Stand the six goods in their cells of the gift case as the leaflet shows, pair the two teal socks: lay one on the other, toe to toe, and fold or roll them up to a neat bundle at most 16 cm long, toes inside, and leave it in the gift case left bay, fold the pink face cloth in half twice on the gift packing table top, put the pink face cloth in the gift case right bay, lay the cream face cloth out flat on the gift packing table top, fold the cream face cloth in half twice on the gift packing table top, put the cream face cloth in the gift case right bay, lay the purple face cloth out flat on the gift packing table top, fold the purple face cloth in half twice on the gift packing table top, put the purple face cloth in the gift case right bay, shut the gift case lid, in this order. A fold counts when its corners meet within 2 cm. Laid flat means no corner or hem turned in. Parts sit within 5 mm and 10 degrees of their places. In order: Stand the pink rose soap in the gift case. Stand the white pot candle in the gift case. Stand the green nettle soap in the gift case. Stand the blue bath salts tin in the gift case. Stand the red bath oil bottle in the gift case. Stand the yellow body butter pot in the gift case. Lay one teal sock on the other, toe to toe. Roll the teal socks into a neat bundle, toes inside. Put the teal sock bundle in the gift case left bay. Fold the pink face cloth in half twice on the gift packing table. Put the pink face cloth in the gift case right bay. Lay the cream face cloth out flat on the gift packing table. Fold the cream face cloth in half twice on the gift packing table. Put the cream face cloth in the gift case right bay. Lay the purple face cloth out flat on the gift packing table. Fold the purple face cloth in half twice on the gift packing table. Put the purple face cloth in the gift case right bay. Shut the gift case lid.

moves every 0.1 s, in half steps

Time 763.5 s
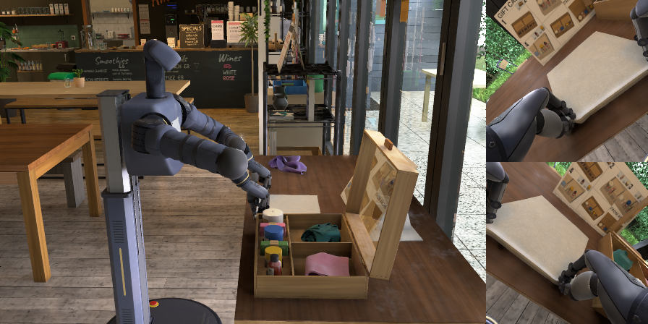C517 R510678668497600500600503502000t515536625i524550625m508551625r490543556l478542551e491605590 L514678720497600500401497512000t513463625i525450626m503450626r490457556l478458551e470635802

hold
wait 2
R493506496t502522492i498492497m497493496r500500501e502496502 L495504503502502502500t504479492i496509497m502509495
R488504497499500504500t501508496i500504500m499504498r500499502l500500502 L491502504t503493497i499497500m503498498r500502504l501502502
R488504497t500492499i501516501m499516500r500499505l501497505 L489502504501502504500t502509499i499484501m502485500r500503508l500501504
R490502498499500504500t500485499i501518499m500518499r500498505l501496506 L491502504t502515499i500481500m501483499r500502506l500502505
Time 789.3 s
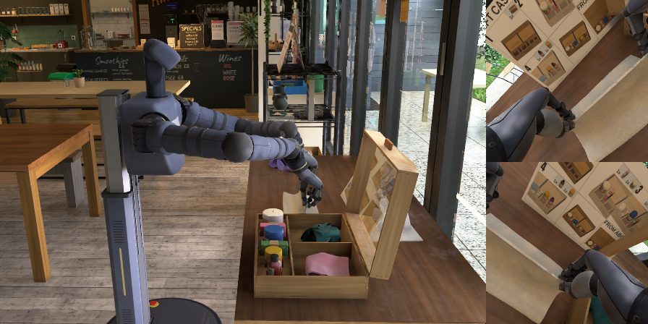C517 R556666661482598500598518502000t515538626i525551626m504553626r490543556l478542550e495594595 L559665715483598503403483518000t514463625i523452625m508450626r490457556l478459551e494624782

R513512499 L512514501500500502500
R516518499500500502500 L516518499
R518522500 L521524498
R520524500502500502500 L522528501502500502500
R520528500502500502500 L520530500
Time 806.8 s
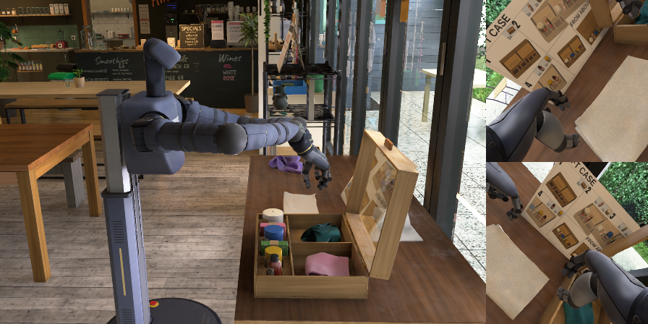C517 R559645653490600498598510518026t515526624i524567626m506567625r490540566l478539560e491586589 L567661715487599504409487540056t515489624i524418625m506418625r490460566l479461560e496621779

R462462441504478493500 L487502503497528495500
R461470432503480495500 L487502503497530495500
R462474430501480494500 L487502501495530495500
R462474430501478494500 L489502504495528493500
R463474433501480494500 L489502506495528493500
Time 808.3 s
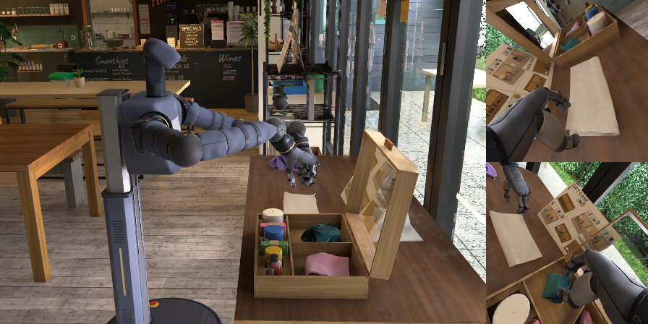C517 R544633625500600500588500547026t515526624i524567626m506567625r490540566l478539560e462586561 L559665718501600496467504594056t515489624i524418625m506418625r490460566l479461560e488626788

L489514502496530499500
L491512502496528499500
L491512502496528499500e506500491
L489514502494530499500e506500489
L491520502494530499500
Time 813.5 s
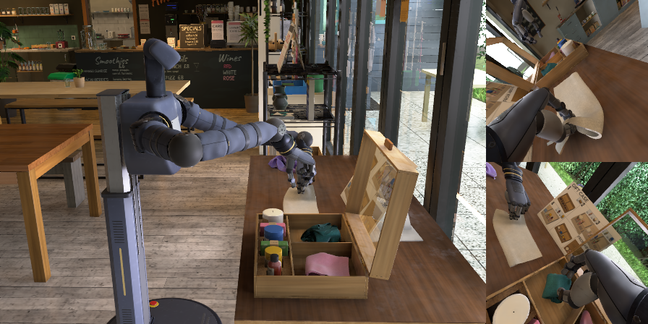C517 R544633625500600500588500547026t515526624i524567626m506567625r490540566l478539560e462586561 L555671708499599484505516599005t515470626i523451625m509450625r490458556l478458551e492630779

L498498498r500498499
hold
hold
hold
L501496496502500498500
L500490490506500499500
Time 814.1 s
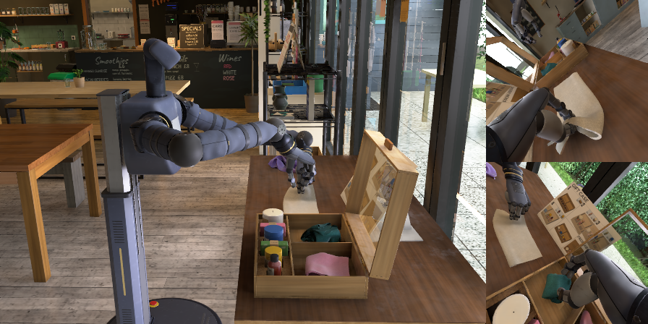C517 R544633625500600500588500547026t515526624i524567626m506567625r490540566l478539560e462586561 L555670707500599485505515599005t515470626i523451625m509450625r490457556l478458551e492630778

L500484482508500500500
L499478475510500500500
L497476467513500499500
L498476461517500497500
L499482459516500499500
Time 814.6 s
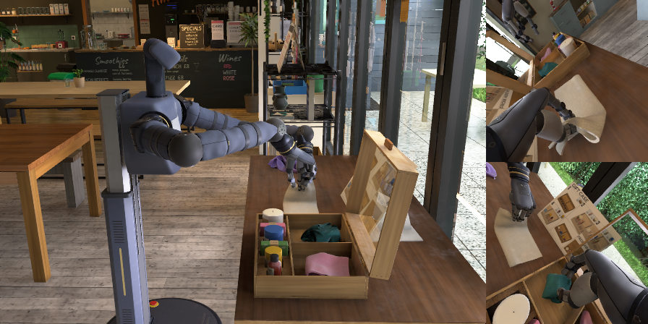C517 R544633625500600500588500547026t515526624i524567626m506567625r490540566l478539560e462586561 L554665700500600496505504600005t515471626i523452625m508450625r490457556l478458551e497625773

L499486455516500499500m497510495
L498490454516500499500
L497492456516500499500t502471490
L499494457517500497500i497510496m497510495
L499498457517500497500
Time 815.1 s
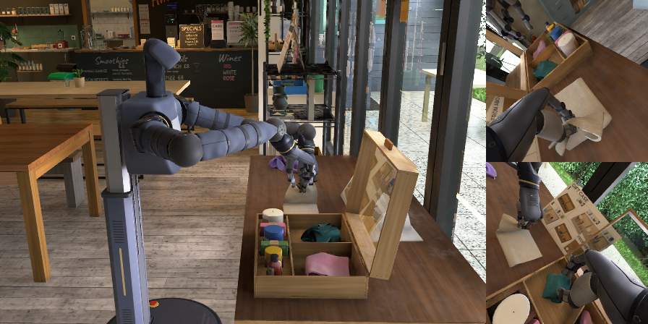C517 R544633625500600500588500547026t515526624i524567626m506567625r490540566l478539560e462586561 L554663688501599513505487599005t515471626i523452625m508451625r490457556l478458551e502620762

L498502454516500499500
L498504454516500499500i498511495
L498506454517500497500
L498508454517500498500
L498512454516500499500e506478436
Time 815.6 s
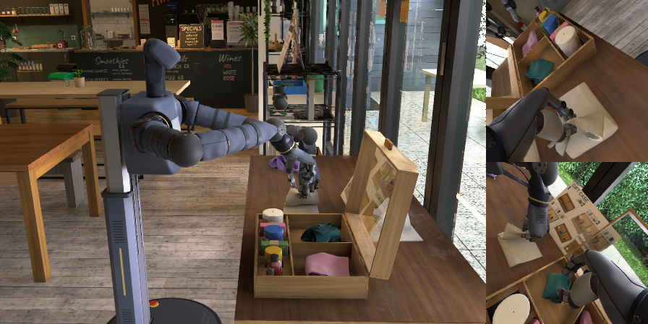C517 R544633625500600500588500547026t515526624i524567626m506567625r490540566l478539560e462586561 L553664676502596529505471596005t515472626i525452625m508451625r490457556l478458551e505616746

L498516454516500499500t502470490i495510496m497510495e502478433
L499520457515500499500e498482434
L498524461515500499500e496480434
L498524469513500499500e494480441
L499522475511500498500e492482449
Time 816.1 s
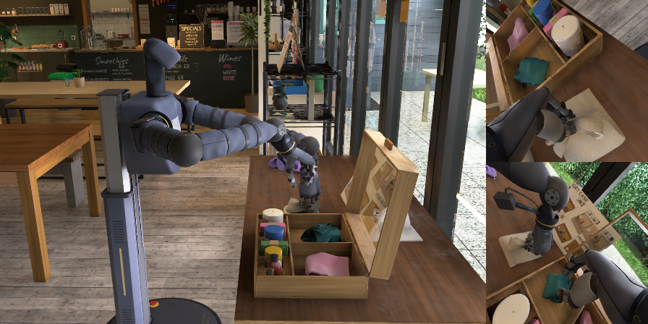C517 R544633625500600500588500547026t515526624i524567626m506567625r490540566l478539560e462586561 L553670666502591541505459591004t514472626i524452625m502453625r490457556l478458551e505610728

L499516485507500497500
L500510492
L500506498502500500500
L500502500
hold
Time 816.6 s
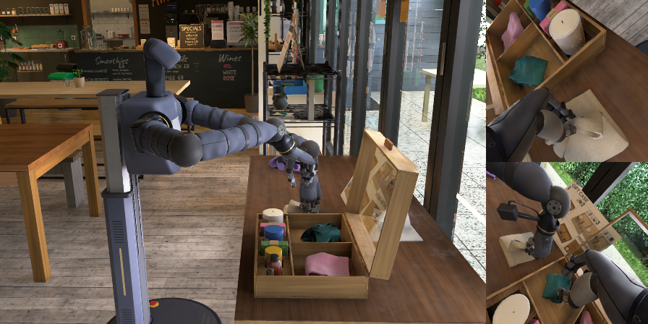C517 R544633625500600500588500547026t515526624i524567626m506567625r490540566l478539560e462586561 L553672665502590544505456590004t514472626i524452625m502453625r490457556l478458551e503609722

hold
hold
L501498496498500500500
L500496492
L499496487496500499500
L499498485496500499500
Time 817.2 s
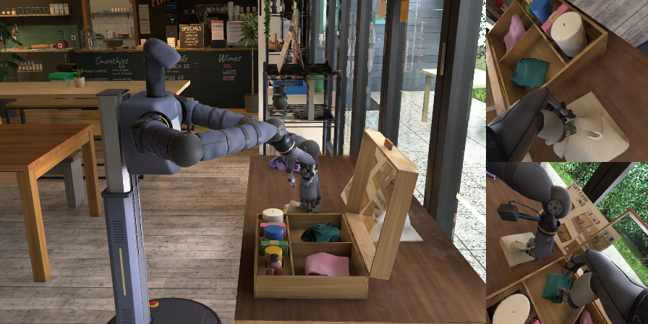C517 R544633625500600500588500547026t515526624i524567626m506567625r490540566l478539560e462586561 L553672663503591542505458590004t514472626i524452625m502453625r490457556l478458551e503609722

L498500489
L499502494498500502500
L500502498
hold
hold
hold
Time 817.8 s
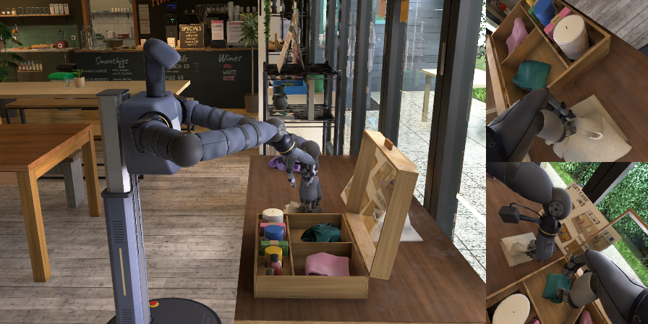C517 R544633625500600500588500547026t515526624i524567626m506567625r490540566l478539560e462586561 L553672661502591541505459591004t514472626i524452625m502453625r490457556l478458551e503609720

L498498498496500499500
L499498496490500500500t503477493i498504498m503502497r499501502l500501501
L501500496488500499500t502491497i501490502m503491500r500502506l501501503
L500500498490500500500t501501498i500483500m503483500r500501506l501502507
L499498496489500502500t501504498i500483499m502483500r500502508l501502506
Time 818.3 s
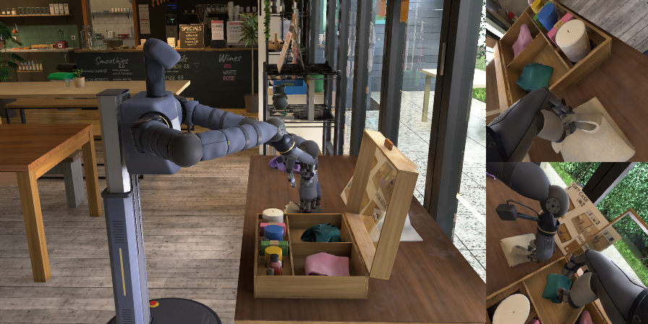C517 R544633625500600500588500547026t515526624i524567626m506567625r490540566l478539560e462586561 L553672660502594534505466594010t515468624i524443627m505443625r490458560l479459554e504611724

L499496494489500502500t500507500i499485498m502485500
L499498494488500499500i500494499m501494500l500501502
L501498496488500499500t500501500i500499500m500499500l500500502e504500521
L500498500489500502500i500503500m499502500r500500501
L500494500489500502500t500499500
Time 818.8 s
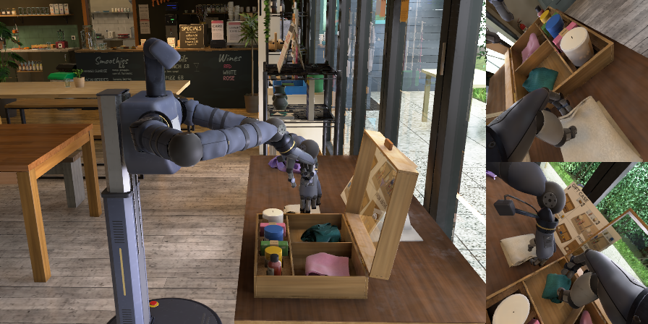C517 R544633625500600500588500547026t515526624i524567626m506567625r490540566l478539560e462585561 L553671658502597524505476597027t515474624i524432625m507432625r490460566l478461559e504612728

L500490502i500501500
L500484502e503488513
L498474500
L500466500
L500458500
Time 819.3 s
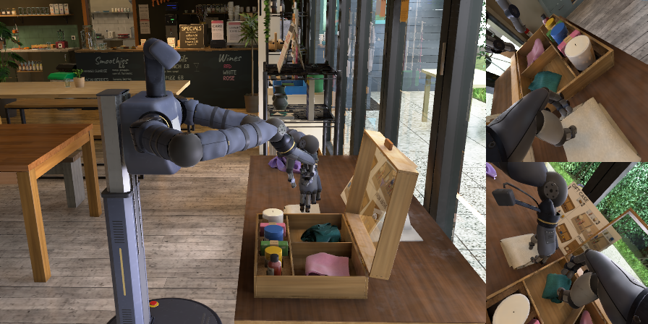C517 R544633625500600500588500547026t515526624i524567626m506567625r490540566l478539560e462586561 L553667658501598521505479598026t515473624i524433625m506432625r490460566l478461560e506609731

L500456500e505470507
L500462500e505470505
L500470500e503474503
L500484500
L500494500
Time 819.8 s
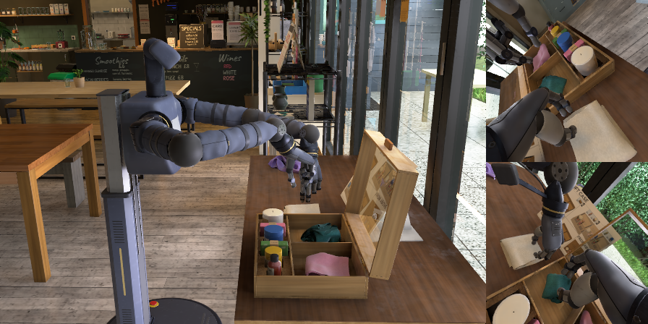C517 R544633625500600500588500547026t515526624i524567626m506567625r490540566l478539560e462586561 L553657658501598521505479598026t515473624i524433625m506432625r490460566l478461560e507603732

hold
hold
L500504500498500500500t500506500i500495500m500495500
L500508500494500499500t500509500i500492500m500492500
L500514498492500500500
L502518498489500502500
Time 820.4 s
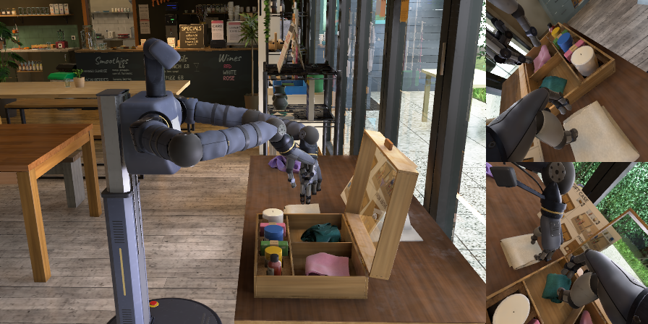C517 R544633625500600500588500547026t515526624i524567626m506567625r490540566l478539560e462586561 L553659658501598518505482598040t515481624i524426625m506426625r490460566l478461560e507605734

L503524497485500501500
L503526497484500501500
L501528496484500501500
L501528496484500501500
L501534496484500501500
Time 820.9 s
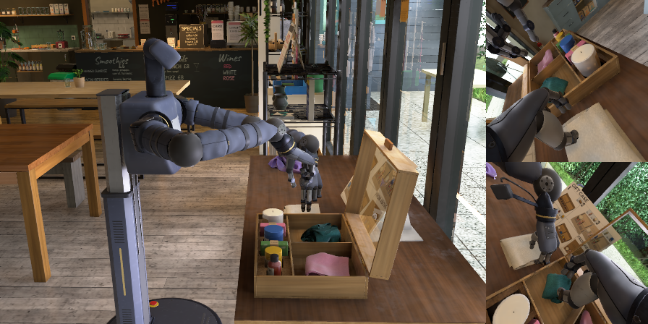C517 R544633625500600500588500547026t515526624i524567626m506567625r490540566l478539560e462586561 L553666656500600503505497600043t515482624i524425625m506424625r490460566l478461560e506612737

L501536494485500501500
L501534496492500500500
L500530498496500499500
L500522500498500500500
L498514500
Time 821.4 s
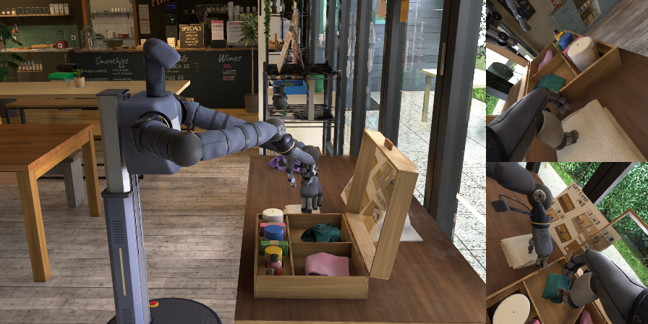C517 R544633625500600500588500547026t515526624i524567626m506567625r490540566l478539560e462586561 L554674655500600495505505600042t515482624i524425625m506426625r490460566l478461560e504619738

L498508498
Lm501498501
hold
R500500498 L497504495m500498501
L497504495m500498500
L498504500
L497504503506502501500
